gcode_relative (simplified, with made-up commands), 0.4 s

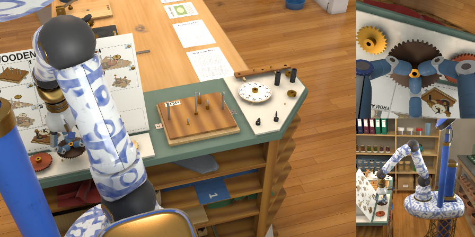R 414 110 969, 0 -1 -100, 33 95 -1, 11, tips 0 -15 132, 11 6 132, -12 6 132. Base. Camera -490 33 1788, 73 -20 -65, -30 -95 -5

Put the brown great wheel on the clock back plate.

G91 G1 X5.2 Y-95.4 Z31.6 A0.0 B0.0 C0.0 S0.0
M100 (thumb) 0.0 2.1 -1.3
M100 (index) -2.2 -1.2 -1.7
M100 (middle) 2.2 -1.3 -1.4
